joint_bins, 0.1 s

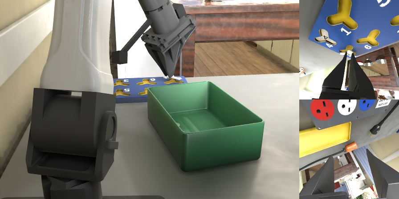R joints -29 -11 120 53 52 -36, 322 -349 114, 50 43 -75, -30 90 31, 75. L joints 13 24 96 37 71 -38, 474 177 37, 29 -40 -87, 81 58 0, 11. Camera -246 215 267, 93 0 -38, 0 -100 -1

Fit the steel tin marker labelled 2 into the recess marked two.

128 128 128 128 128 128 255 128 129 128 128 128 129 3
